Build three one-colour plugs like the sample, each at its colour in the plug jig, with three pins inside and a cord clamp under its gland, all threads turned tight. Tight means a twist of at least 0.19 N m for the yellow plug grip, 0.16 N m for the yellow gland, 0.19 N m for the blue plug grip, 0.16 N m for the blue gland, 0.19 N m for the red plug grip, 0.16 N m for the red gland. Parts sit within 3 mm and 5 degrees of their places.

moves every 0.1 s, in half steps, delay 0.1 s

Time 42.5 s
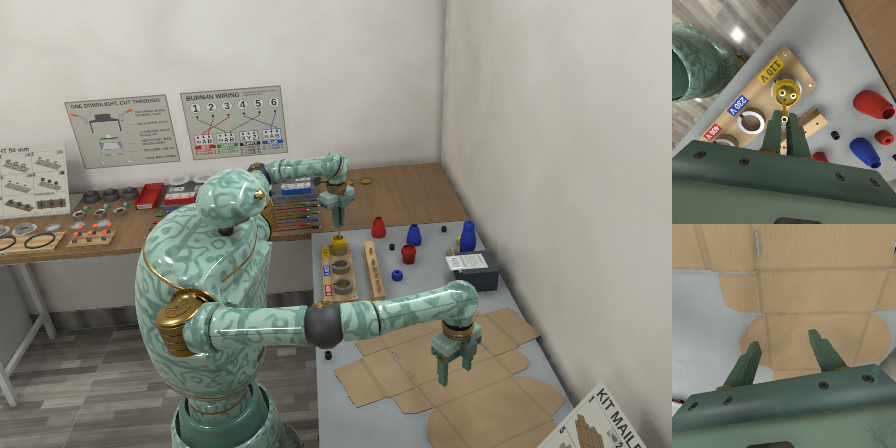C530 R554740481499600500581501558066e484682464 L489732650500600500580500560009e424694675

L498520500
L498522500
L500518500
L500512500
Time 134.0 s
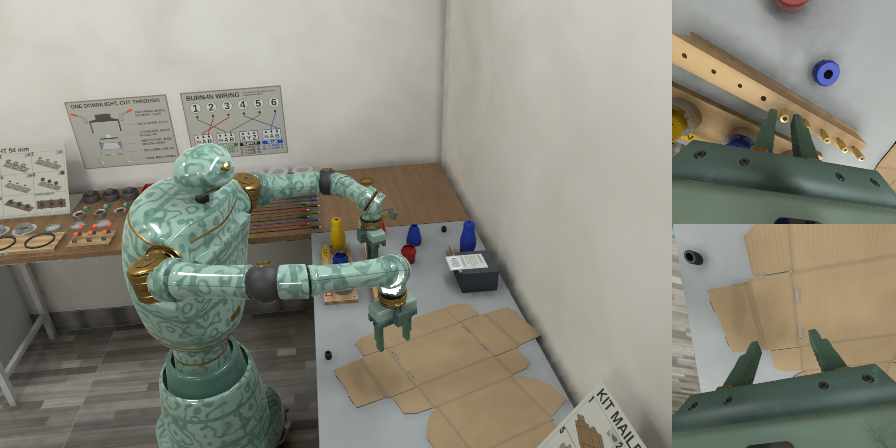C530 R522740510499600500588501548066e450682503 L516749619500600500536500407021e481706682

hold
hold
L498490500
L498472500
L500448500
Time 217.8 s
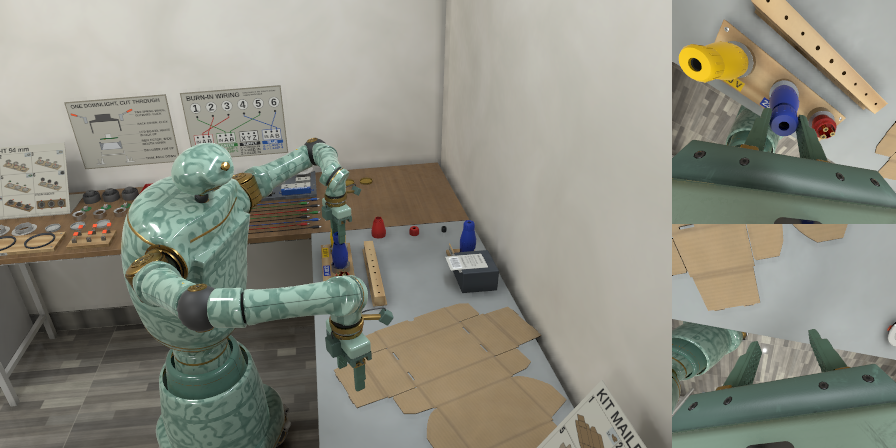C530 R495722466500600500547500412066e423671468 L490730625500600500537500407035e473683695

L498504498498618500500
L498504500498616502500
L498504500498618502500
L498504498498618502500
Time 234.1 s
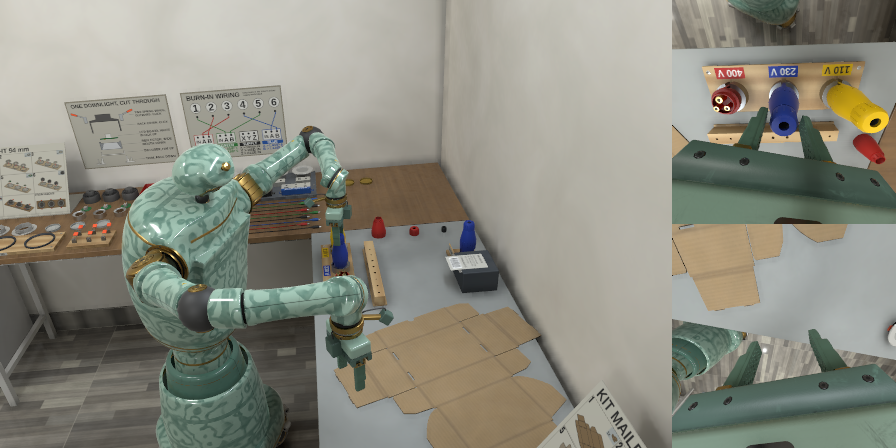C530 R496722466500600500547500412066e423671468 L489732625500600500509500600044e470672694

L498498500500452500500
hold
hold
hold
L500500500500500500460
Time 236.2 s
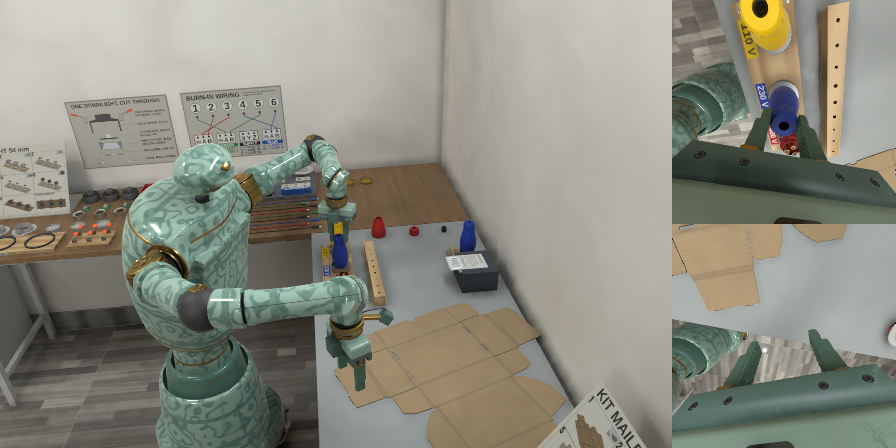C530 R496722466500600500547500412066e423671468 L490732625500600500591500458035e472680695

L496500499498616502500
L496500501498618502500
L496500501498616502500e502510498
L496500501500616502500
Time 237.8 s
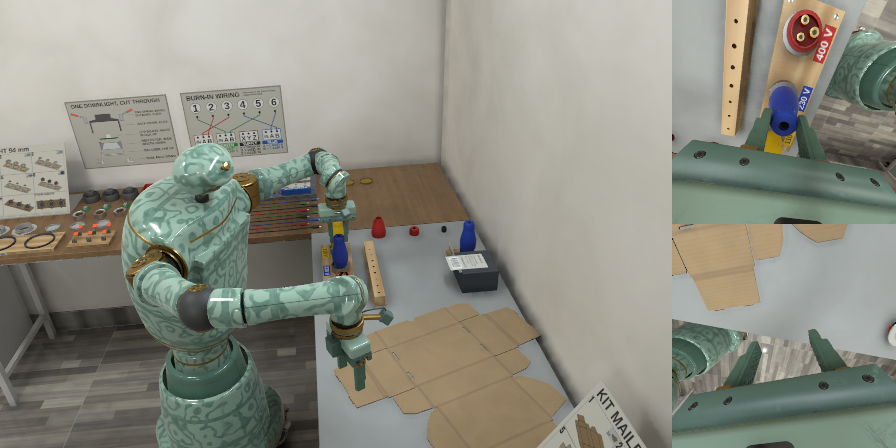C530 R496722466500600500547500412066e423671468 L490732625500600500400500491034e474691694

hold
hold
L498500500500494500500
L498500500500484500500
L498500500500486500500
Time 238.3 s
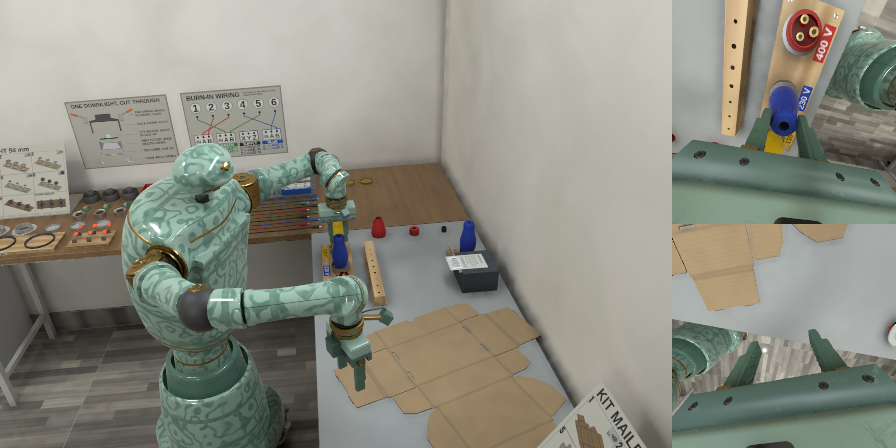C530 R496722466500600500547500412066e423671468 L490732625500600500401500489034e474691694

hold
hold
L498500498500500500531
hold
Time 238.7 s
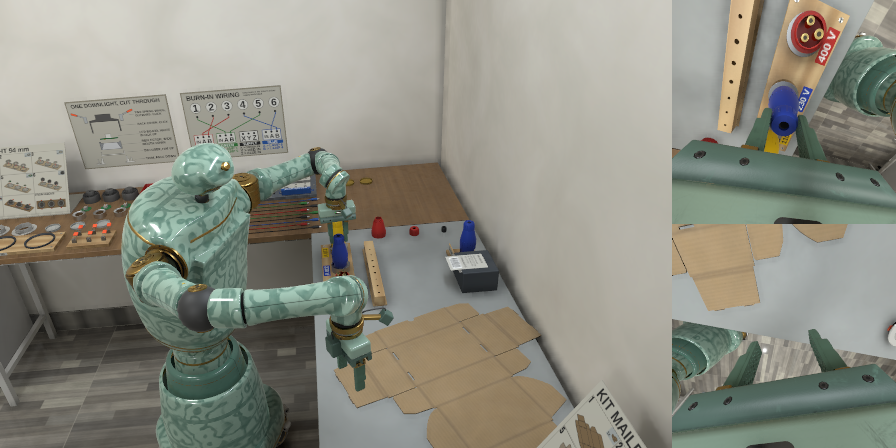C530 R496722466500600500547500412066e423671468 L490732625500600501401500483034e474691694

hold
hold
L500494502
L500478502
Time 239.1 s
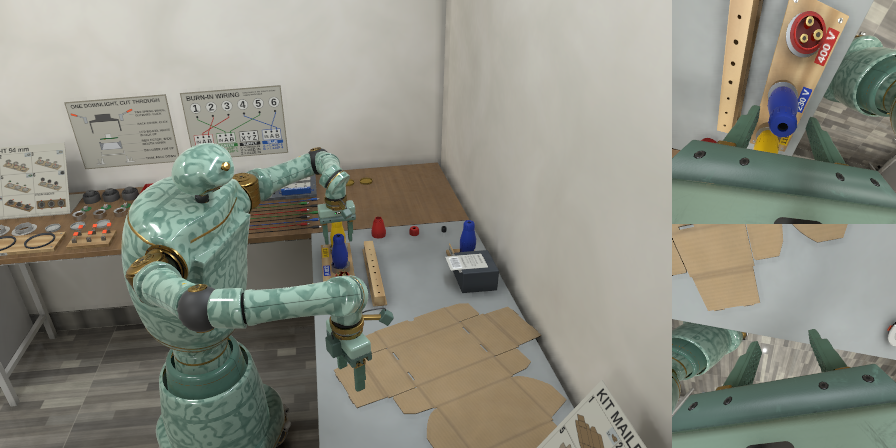C530 R496722466500600500547500412066e423671468 L489732625500600501401500483065e474691694

L500456502500496500500
L506434511500478500500
L514426526500458500500
L527446546500440500500
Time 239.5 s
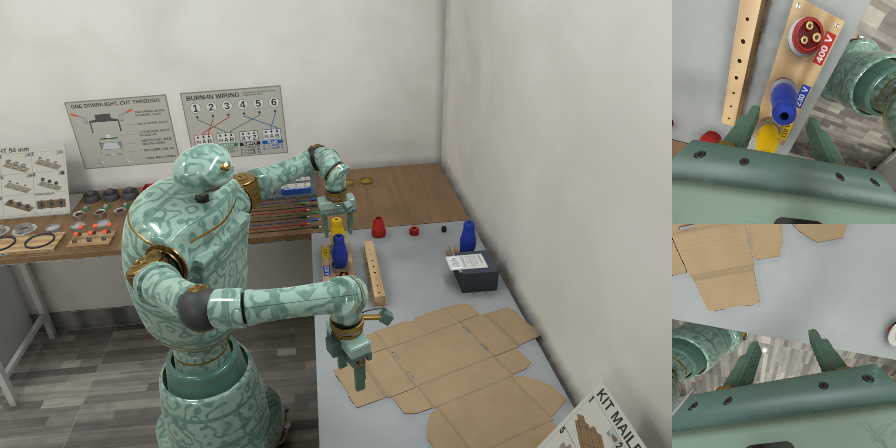C530 R496722465500600500547500412066e423671468 L490724626500600500403500477065e474687694

L538476563500430500500
L541504571500424500500
L541520571502424500500
L539530569502426500500
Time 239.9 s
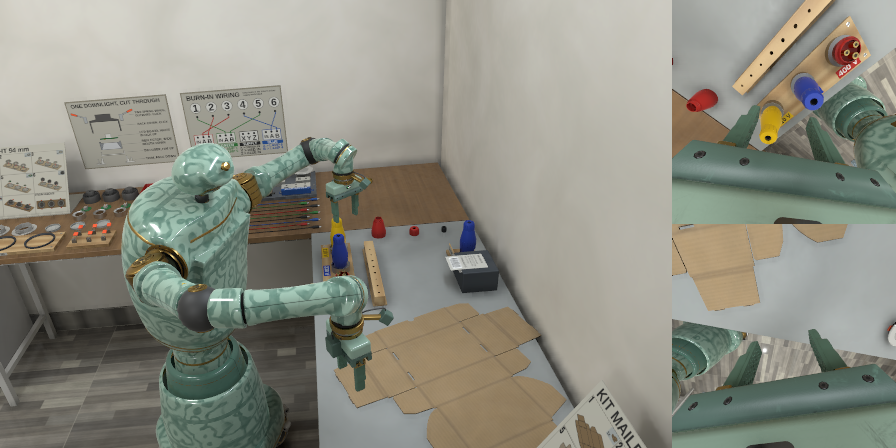C530 R496722466500600500547500412066e423671468 L497717638500600500425499434065e467684700

L539532567502426500500
L541536569502424500500
L541536569502424498500
L539534569502426498500
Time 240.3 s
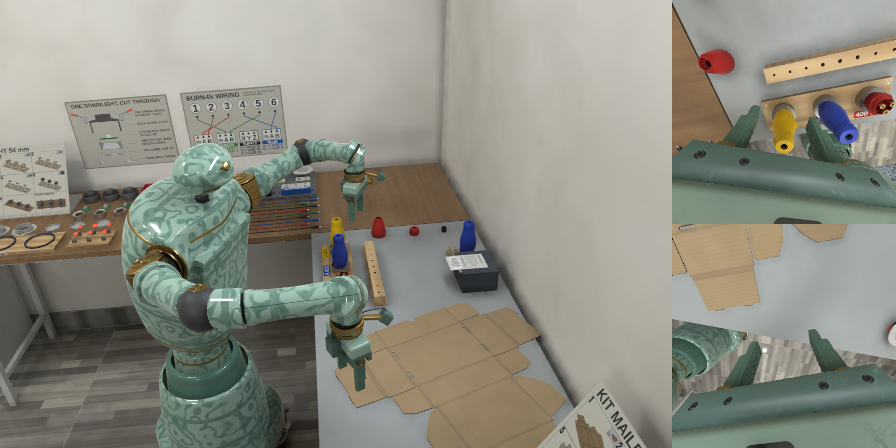C530 R496722466500600500547500412066e423671468 L506724652499600500471500404065e461687705

L539534569502426498500
L541534567500426498500
L541534567500426498500
L541536569502426500500
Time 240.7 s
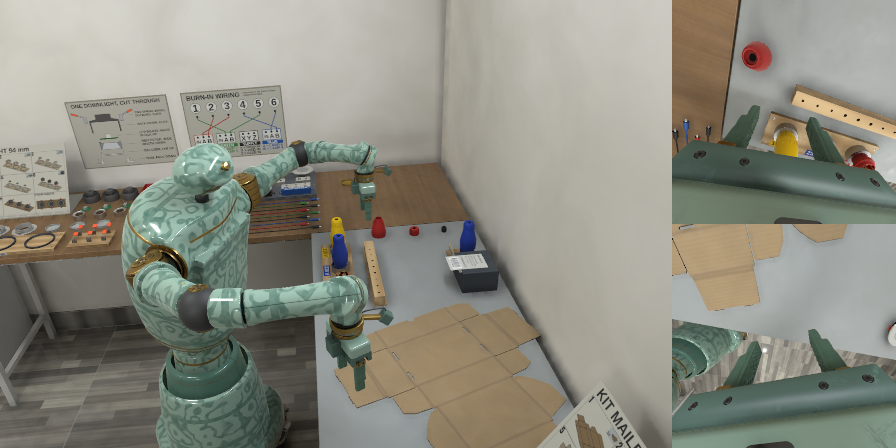C530 R496722466501600500547500412066e423671468 L514732667499600500524500403065e457689708

L539534567502430500500
L535528557502450498500
L527524546502472498500
L516512526502490498500
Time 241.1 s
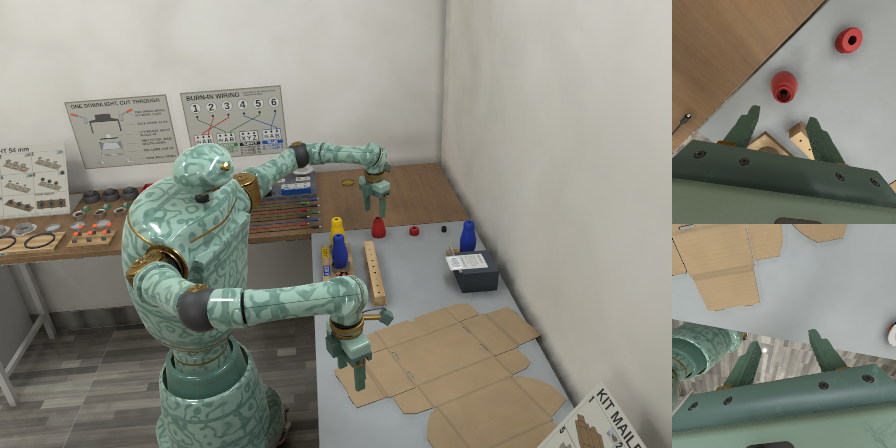C530 R496722466500600500547500412066e423671468 L522739680499600500567500426065e456691708

hold
hold
L498500500500500500500
L500500500
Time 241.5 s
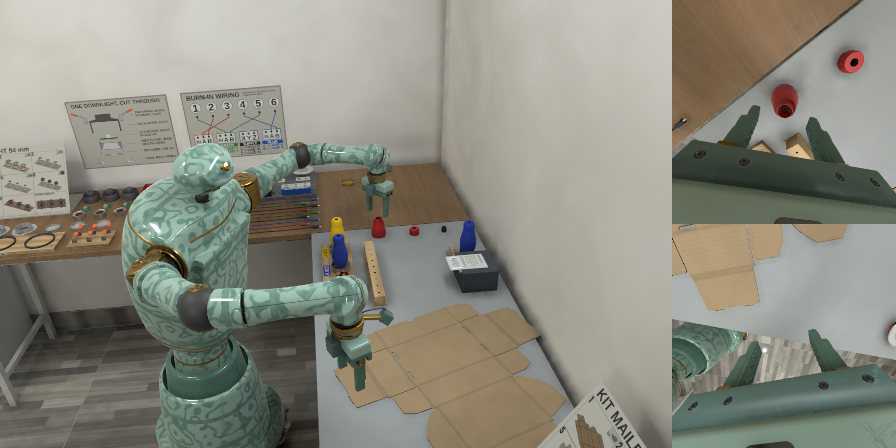C530 R496722466500600500547500412066e423671468 L524740684500600500570500429065e457691708

hold
L500502498
L498526500
L500550500
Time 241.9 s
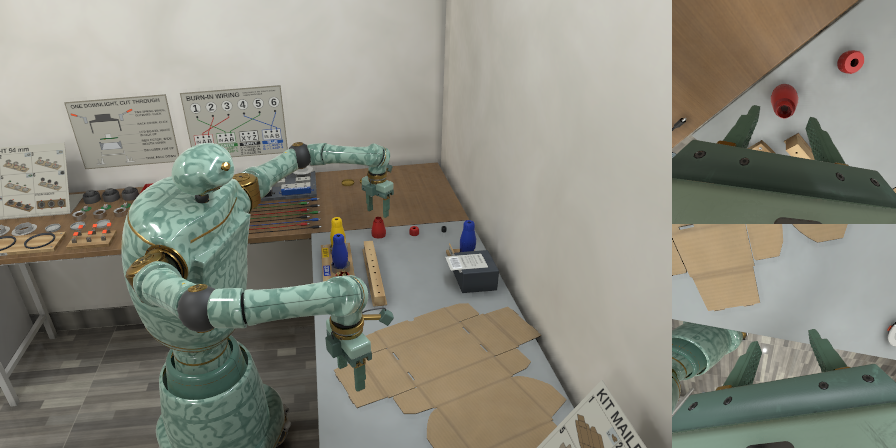C530 R496722466500600500547500412066e423671468 L524741684500600500570500429065e457691708

L500560502
L498558500e498502502
L498556500
L498550500
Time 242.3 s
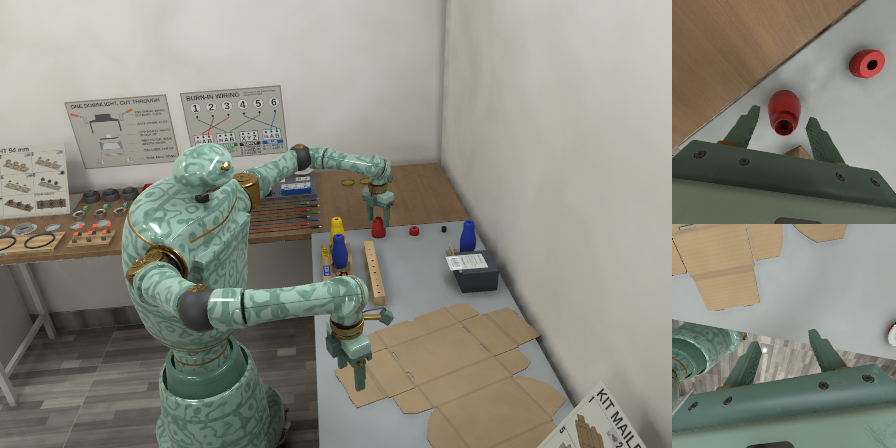C530 R496722466500600500547500412066e423671468 L524753684499600500570501429065e457692708

L498540500
L498526500
L500512500
hold
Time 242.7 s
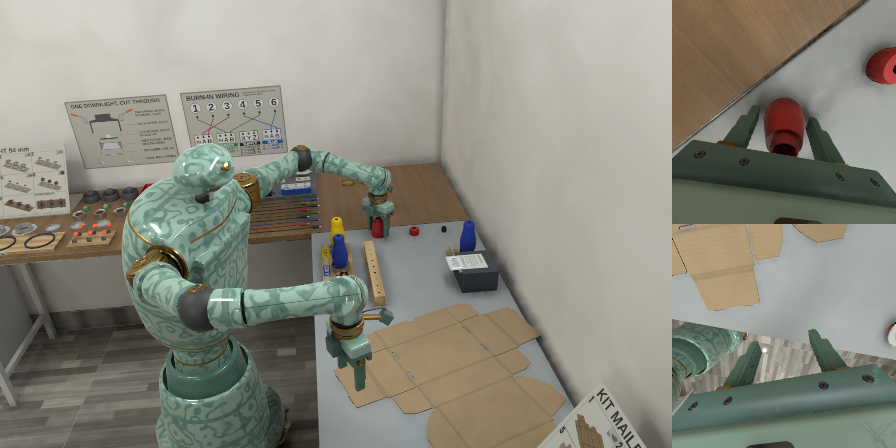C530 R496722466500600500547500412066e423671468 L524761684499600500570501429065e458694708

hold
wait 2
L498498500500500500460
L498498500500500500460
L498500500500500500460
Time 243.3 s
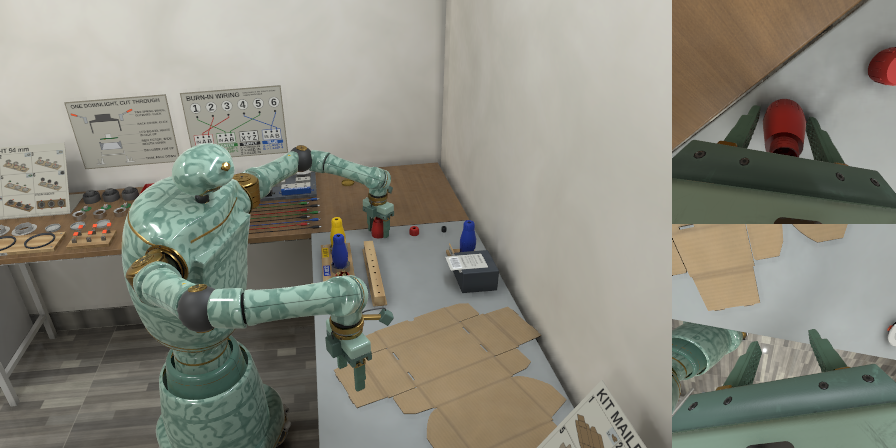C530 R496722466500600500547500412066e423671468 L524762684499600500570500429052e458694707

L500500500500500500490
L500494500500500500490
L498468498500496500490
L497436492500488500500
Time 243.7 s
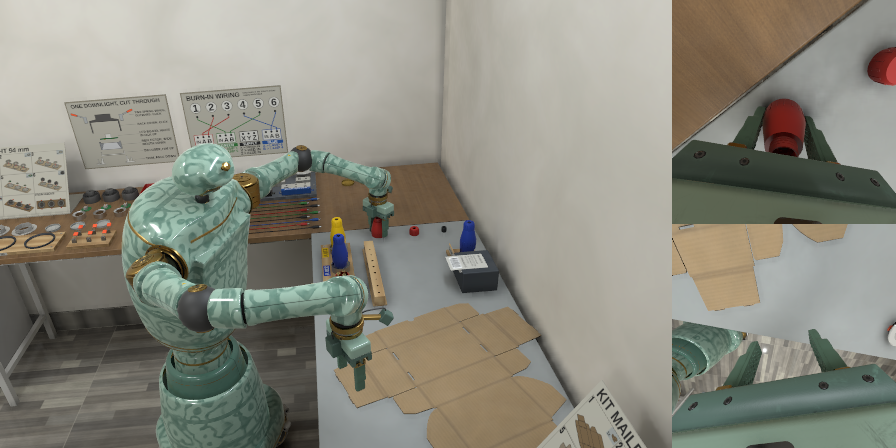C530 R496722466500600500547500412066e423671468 L524761684499600500571501429051e458694707

L490414477500468500500
L484410460500446500500
L479420443500434500500
L475432429500428502500
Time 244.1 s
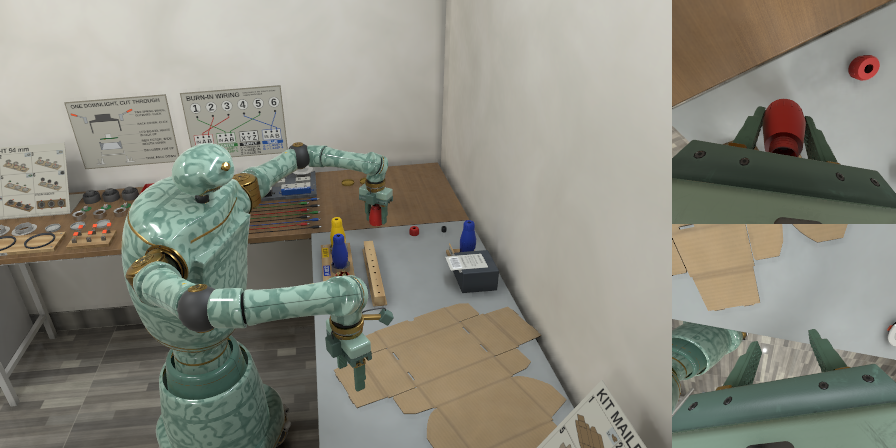C530 R496722466500600500547500412066e423671468 L522744678501600500587499451051e456691708

L469446418500428502500
L466456412500428502500
L466464408500426502500
L466468408498426502500e533474475
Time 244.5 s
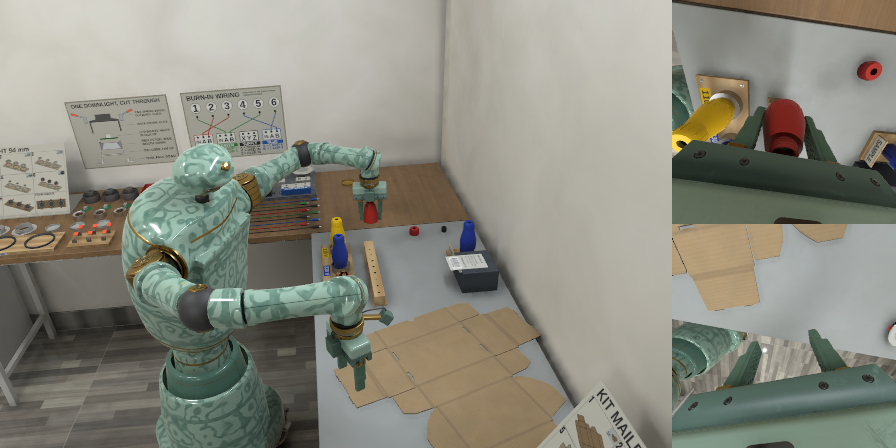C530 R496722466500600500547500412066e423671468 L516733661501600500600499501051e460689706

L465468406498426500500e534468471
L466466408500428500500
L466468408500426500500
L466468410498426502500
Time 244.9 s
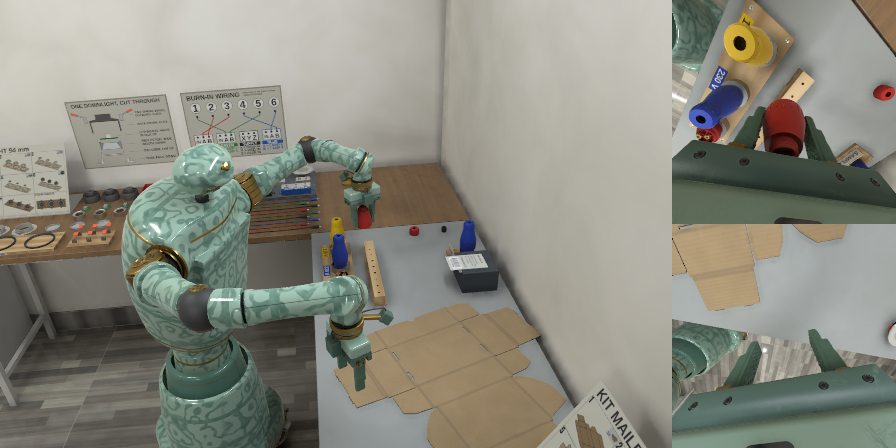C530 R496722466500600500547500412066e423671468 L509727641501600500585499552051e467683700

L464468408498426502500
L464468408500428500500
L466470408500428500500
L465474406500428500500
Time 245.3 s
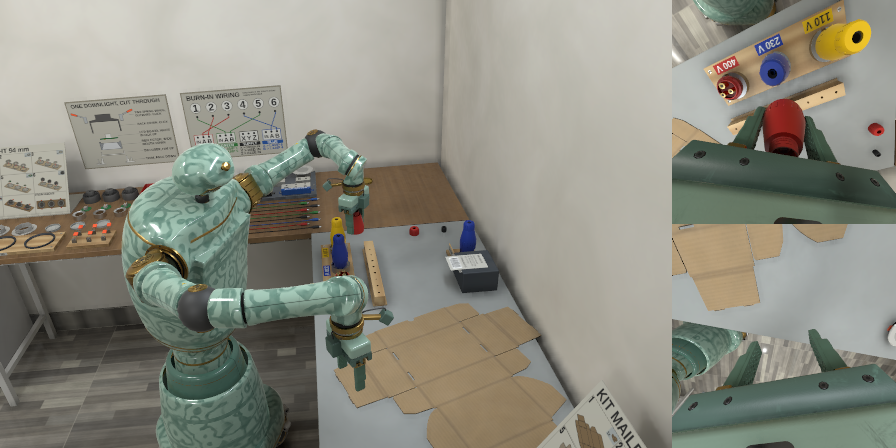C530 R496722466500600500547500412066e423671468 L503720622500600501547499588051e474674690

L465490406498426500500
L466510410498428500500
L473548427498440500500
L482580450498454498500
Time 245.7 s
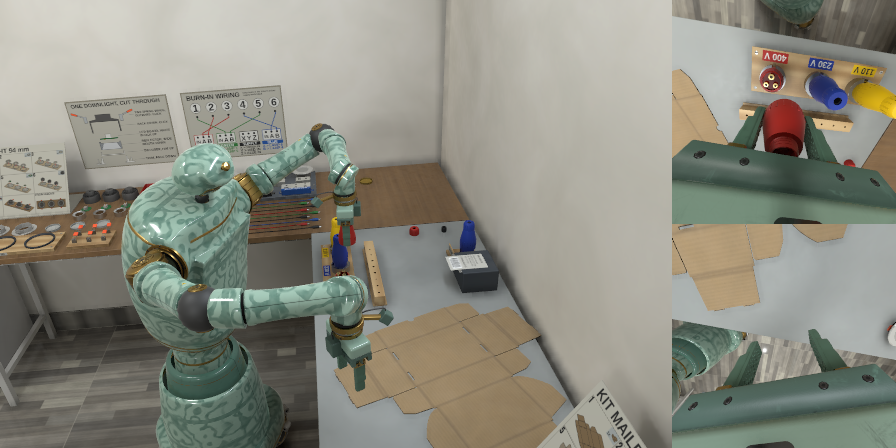C530 R496722466500600500547500412066e423671468 L496720603500600501497499600051e480663675

L490600475498476498500
L495596493498492500500
L498562500
L498524500
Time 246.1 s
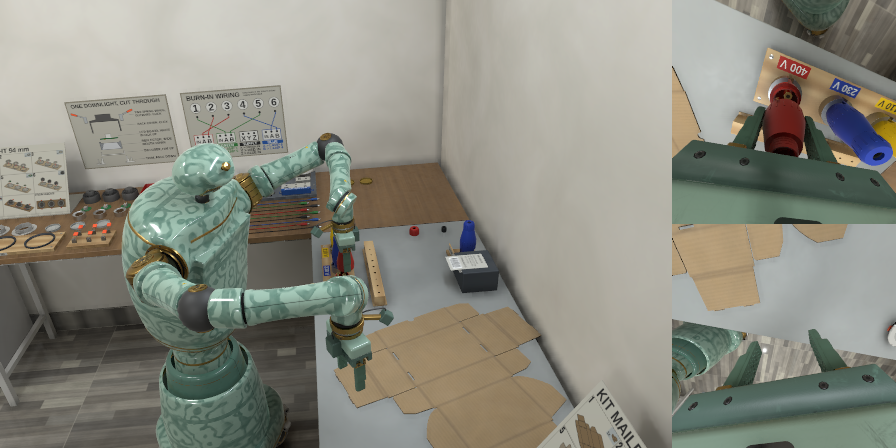C530 R496722466500600500547500412066e423671468 L494740598500600501481499598051e486669668

L498502500
hold
L498500500
L492502499
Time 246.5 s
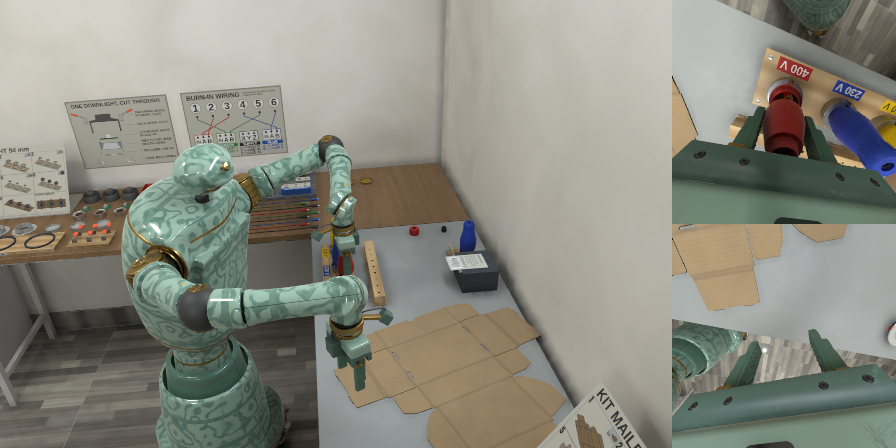C530 R496722466500600500547500412066e423671468 L494741598500600500481500598051e486671668

L483504496
L483506496
L490506498
L496510501
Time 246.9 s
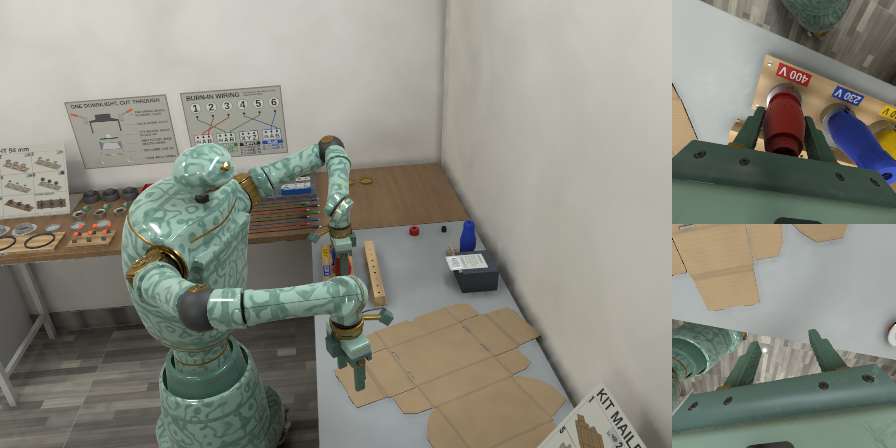C530 R495722465500600500547500412066e423671468 L491742598500600500481500598051e486671668

L498512500
L498514500
L498512500500508500500
L498508500500546500500
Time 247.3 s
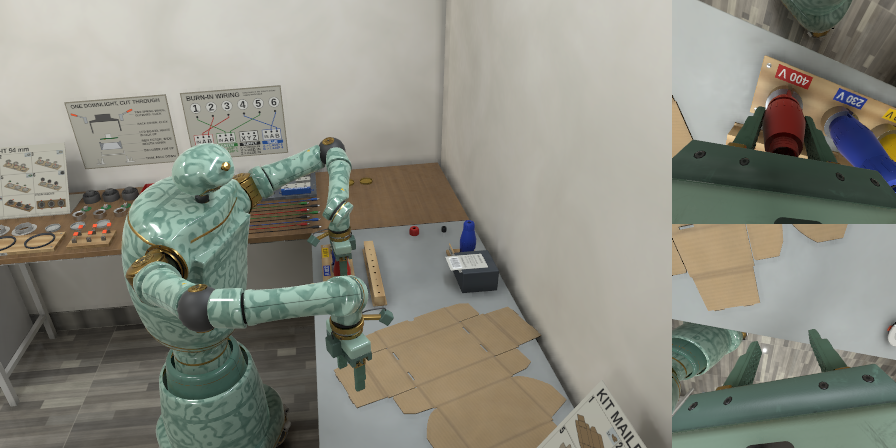C530 R496722466500600500547500412066e423671468 L491745598500600500482500598051e487672667

L498506500500586500500
L498506500500608502500
L498506500500612502500
L498506500500614502500
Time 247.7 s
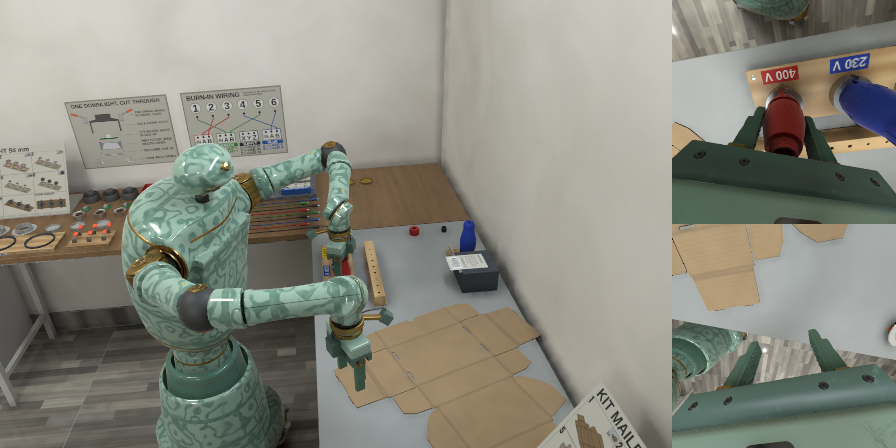C530 R496722466500600500547500412066e423671468 L491745598501600500541500591051e488676668

L498506500500614502500
L498506500500614502500
L498506500498612500500
L498506498498612500500
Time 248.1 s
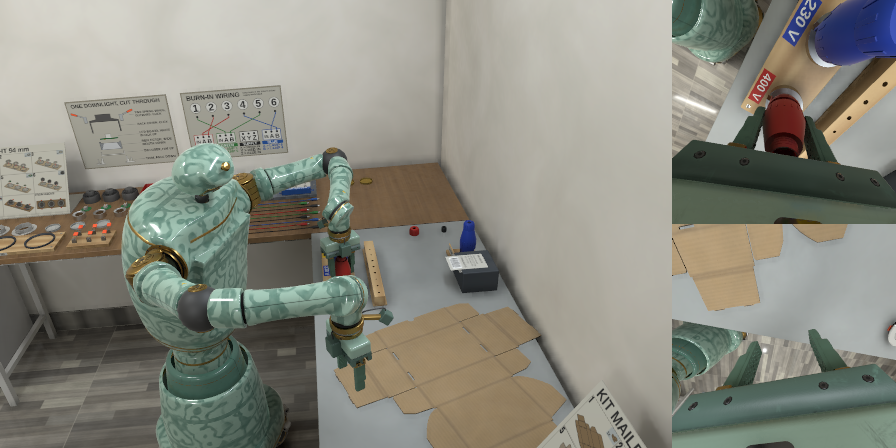C530 R495722466500600500547500412066e423671468 L491745598500600500594500533051e488682669

L498506498500616500500
L498506498500616500500
L496506499500614502500
L496506499498612502500
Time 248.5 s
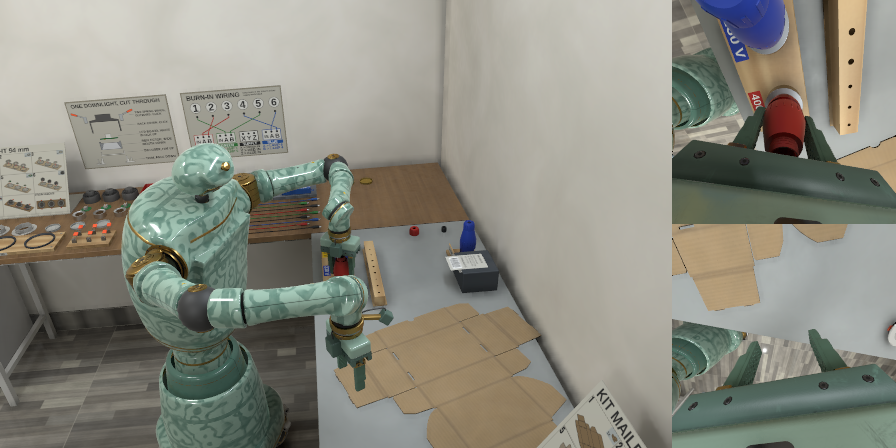C530 R495722466500600500547500412066e423671468 L492745598500600500589500454051e489688670

L496506499498616500500
L496506499498616500500
L496506499500614502500
L496504499500614502500
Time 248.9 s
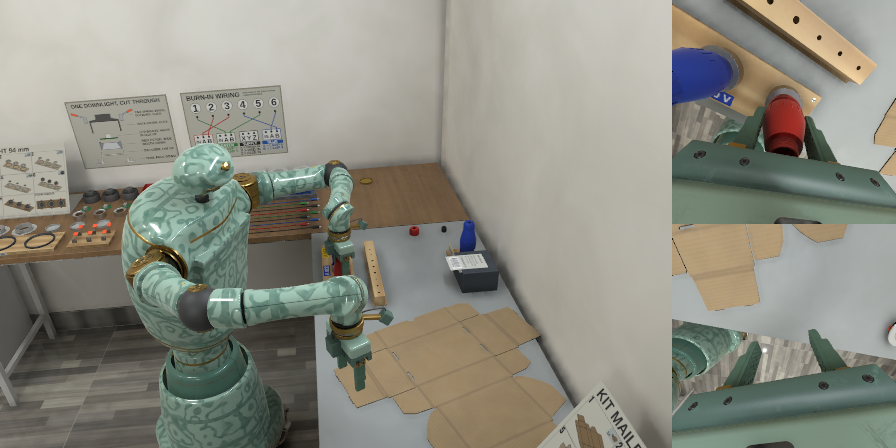C530 R495722466500600500547500412066e423671468 L492745598500600500526500403051e489694670

L496504499498612502500
L496504499498614502500
L496504499498614502500
L496504499498614500500
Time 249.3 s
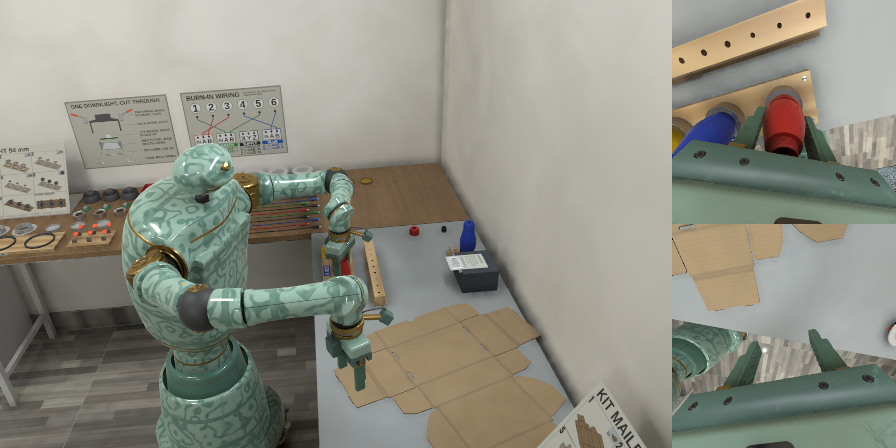C530 R496722466500600500547500412066e423671468 L492745598500600501448501415051e489700669

L496504499498614502500
L496504499498614502500e495542493
L496504499498606502500
L496504499498568502500
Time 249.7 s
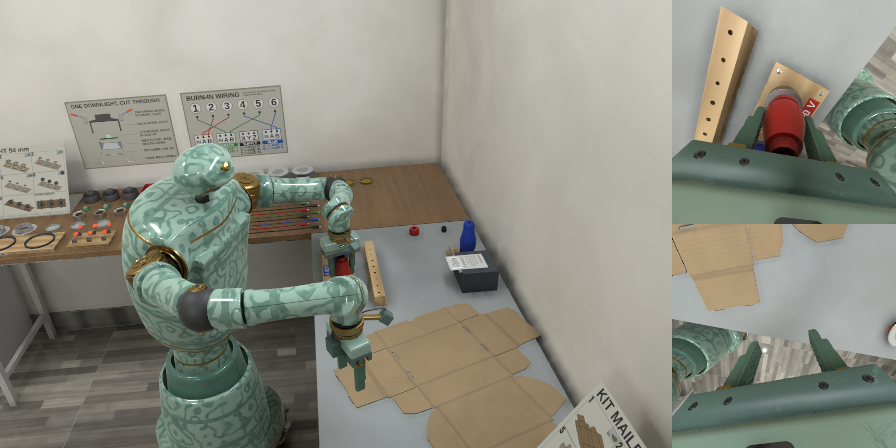C530 R496722466500600500547500412066e423671468 L491745598501600501402501479051e488706668

L498502498498528502500
hold
hold
L496504499500500502510
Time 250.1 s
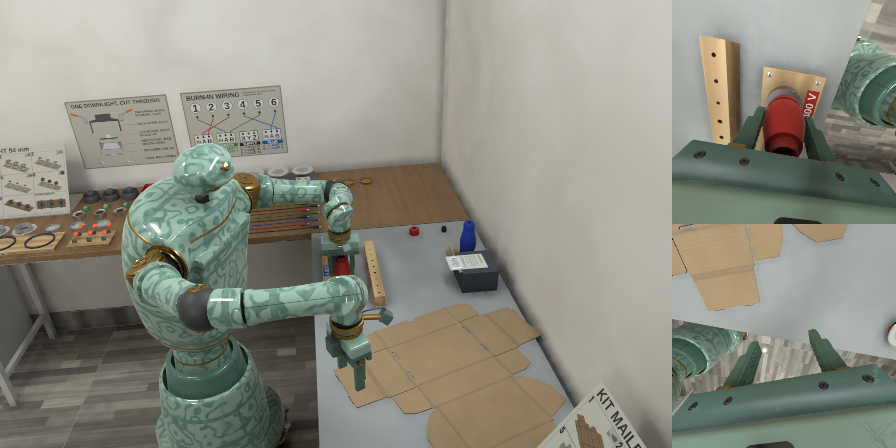C530 R496722466500600500547500412066e423671468 L492745598501600501400501500051e488709667

L496504499500500502509
L498502500498500500500
hold
L500498502500492500500
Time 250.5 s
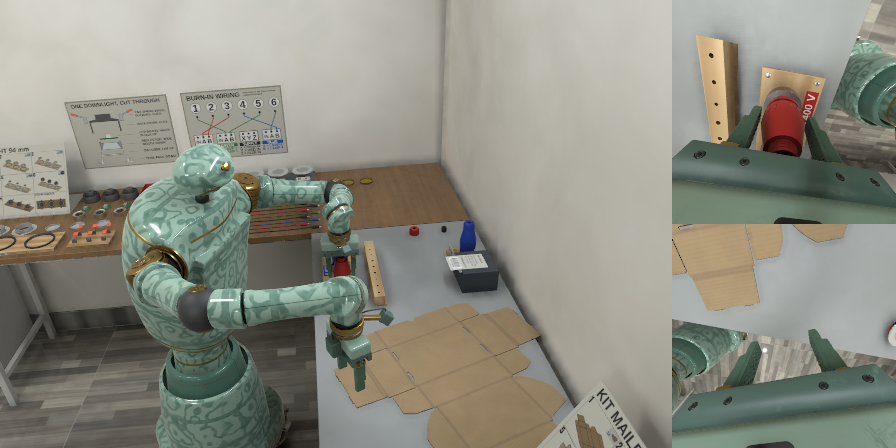C530 R496722465500600500547500412066e423671468 L491746598500600500400500500060e488710667

L500496500500454500500
L500494500500412500500
L498494500500388500500
L498496500500384500500e503470506
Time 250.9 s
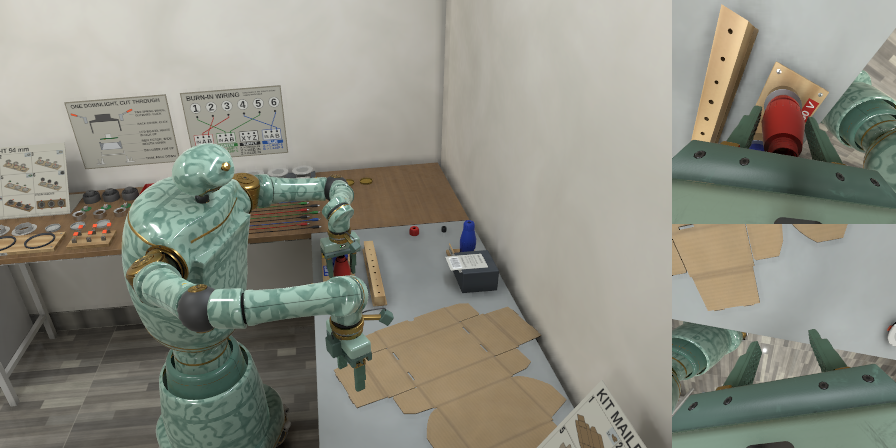C530 R496722465500600500547500412066e423671468 L491745598500600500409500458060e488706668

L498498500500384500500
L500500500502384500500
L500500500502386500500
L500498500500386500500
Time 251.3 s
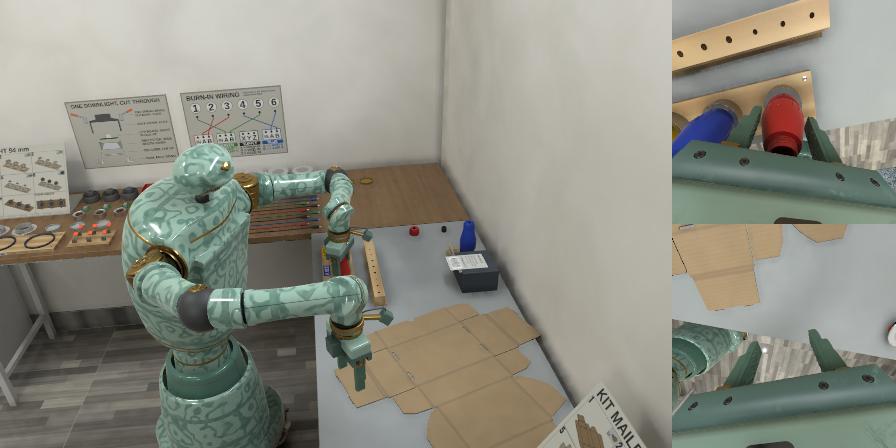C530 R496722466500600500547500412066e423671468 L491745598500600500471500404060e489699669

L498498502500384500500
L498498502500384500500
L498498500500384500500
L500498500500384500500
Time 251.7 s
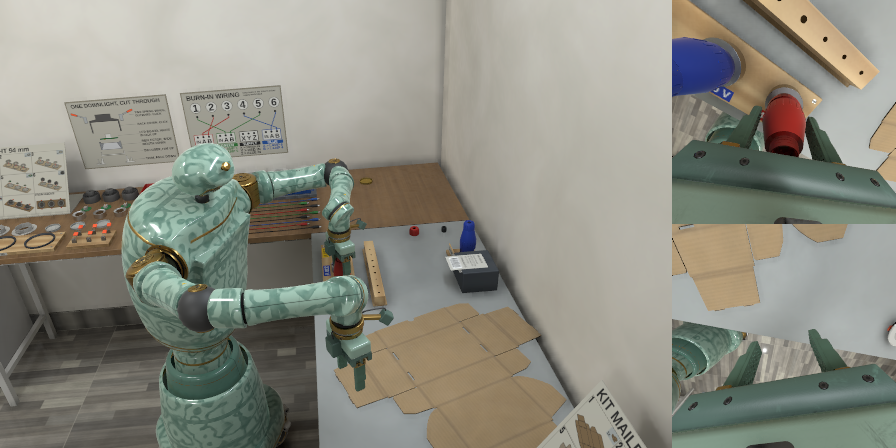C530 R496722466500600500547500412066e423671468 L491745598500600500552500415060e489693670

L500498500502386500500
L500498500502384500500
L498498500500384500500
L498500500500386500500
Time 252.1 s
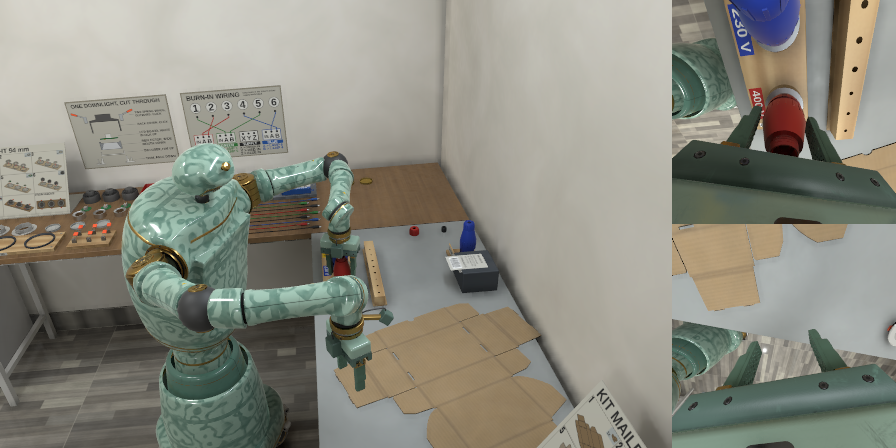C530 R496722465500600500547500412066e423671468 L491745598500600500598500483060e489686669

L498500500500386500500
L500498500500384500500
L500498500500382500500
L498498502500384500500e497478494
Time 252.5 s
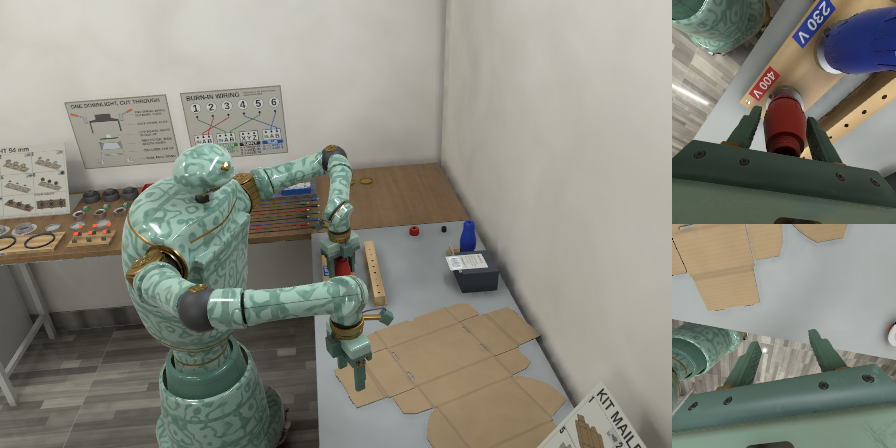C530 R496722465500600500547500412066e423671468 L491745597500600500579500561060e488680669

L498498502500384500500
L498498500500392500500
L500498500500432500500
L500498500500474500500
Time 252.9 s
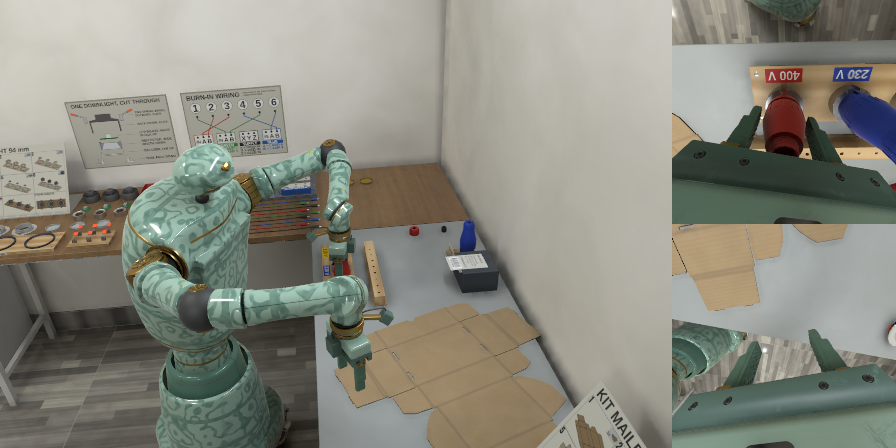C530 R496722466500600500547500412066e423671468 L491745598500600500512500599060e487675668

hold
L498500500
L498500500500502500460
L498500500500500500460
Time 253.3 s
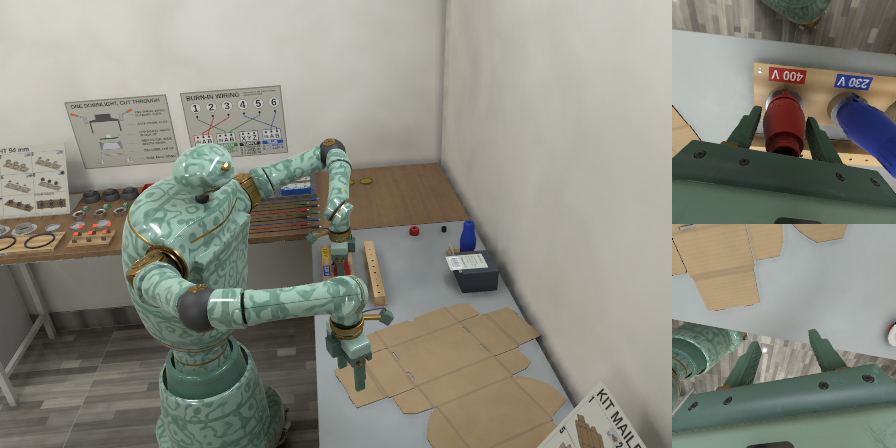C530 R496722466500600500547500412066e423671468 L491745598500600500507500600060e487674668

L500498500500500500460
L500498500500500500490
L498500500500508500490
L498500500500550500490
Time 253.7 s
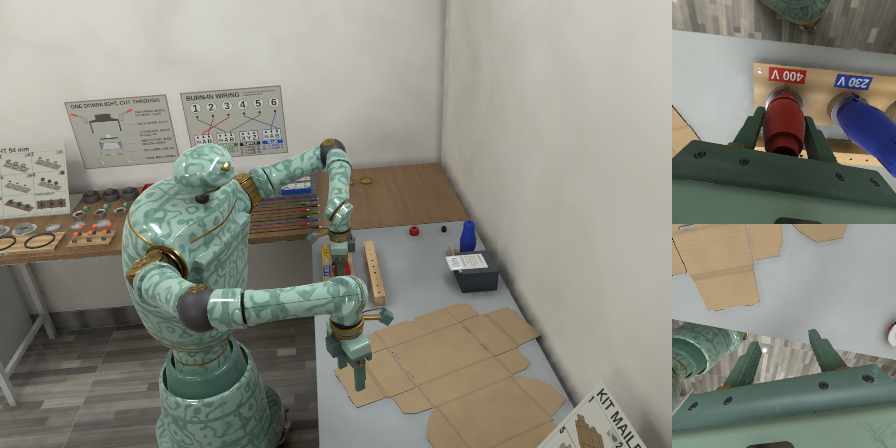C530 R496722466500600500547500412066e423671468 L491745598500600500507500600051e487674668

L498500500500594500500
L498500500500616500500
L498500500498620500500
L498500500498622500500
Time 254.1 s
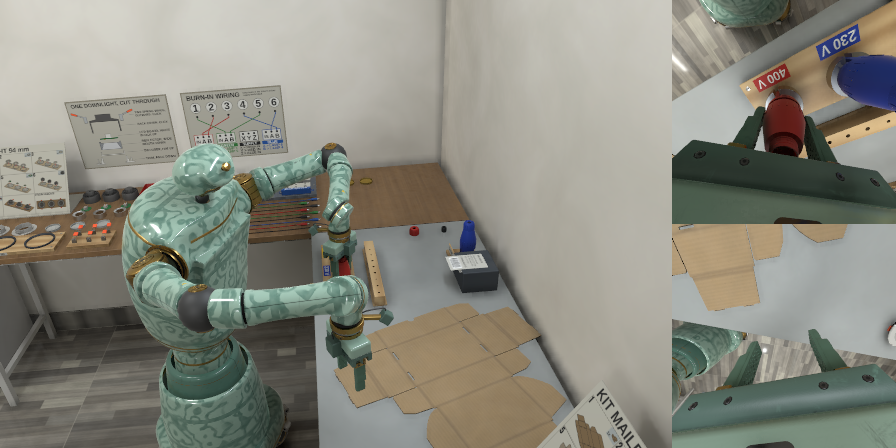C530 R496722466500600500547500412066e423671468 L491745598500600500568500573051e488678668

L498500498500620500500
L498500498500622500500
L498500498498620502500
L498500498498620502500
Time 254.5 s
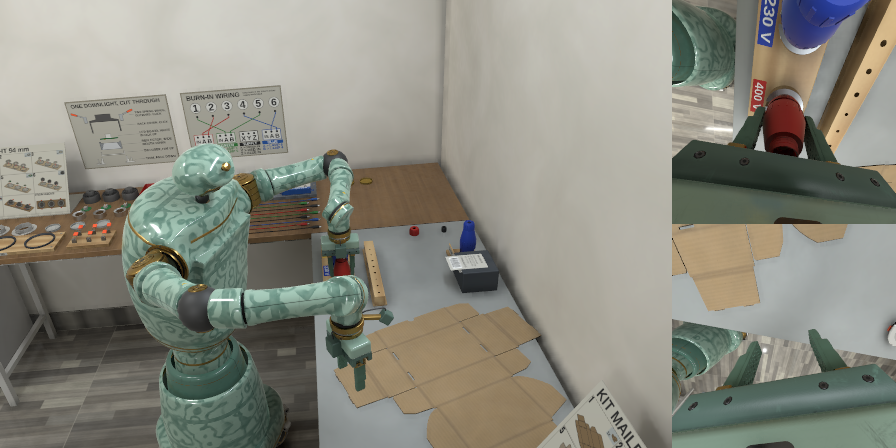C530 R496722466500600500547500412066e423671468 L491745598500600500600500495051e489684669

L498500498498622500500
L496500499498622500500
L496500499498622502500
L496500499498622502500
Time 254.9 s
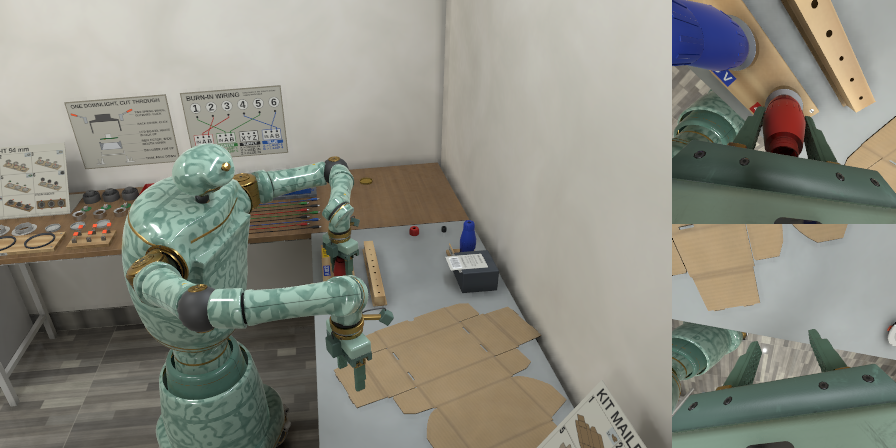C530 R496722466500600500547500412066e423671468 L492745598500600501559500420051e489691670

L496500499498622502500
L496500499498622502500
L496500499498620502500
L496500499498620502500
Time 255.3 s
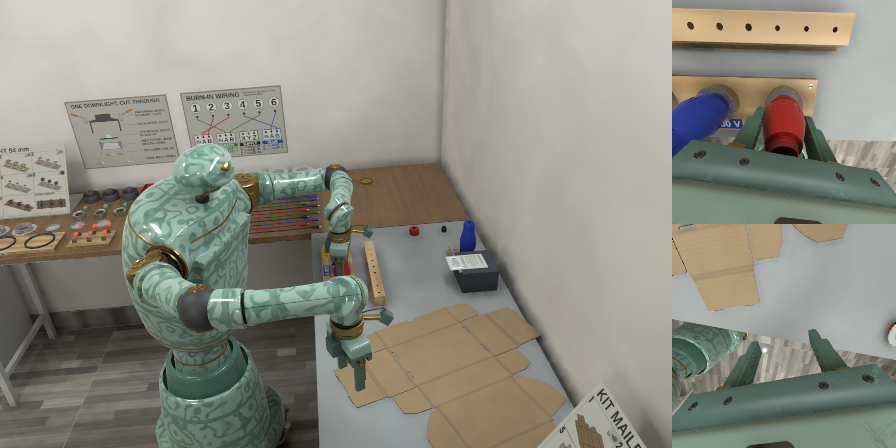C530 R496722466500600500547500412066e423671468 L492745598500600501475501403051e489697669

L496500499498620502500
L496500499498622502500e495542493
L496500499498622502500
L496500499498622502500
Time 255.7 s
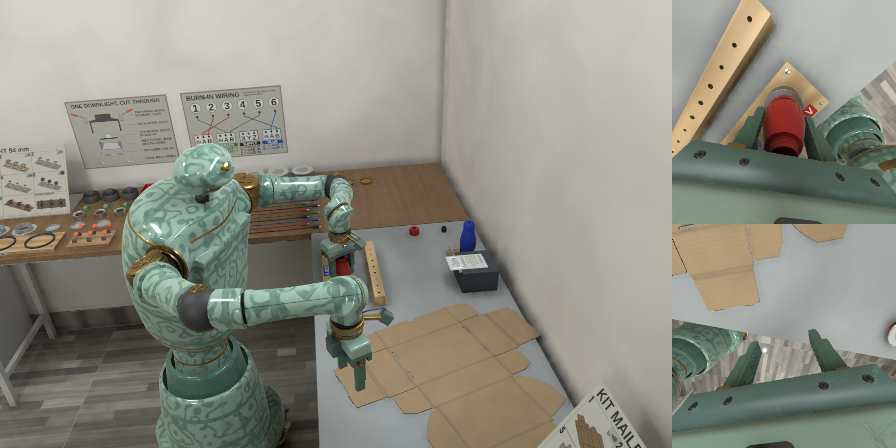C530 R496722465500600500547500412066e423671468 L492746598500600501410501457051e488704668

L496500499498614500500
L496500499498572500500
hold
L498498500500504502500
